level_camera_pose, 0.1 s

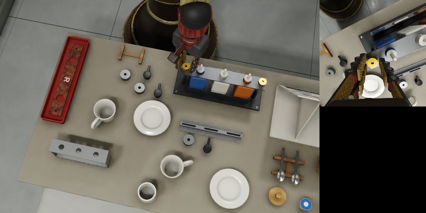R 89 1069 532, 0 100 0, 82 0 -57, 29. Camera 1221, 0 94 34, 100 0 0
R522767383500600500582500443029

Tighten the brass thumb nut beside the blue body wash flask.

R522767383500600500597500475029
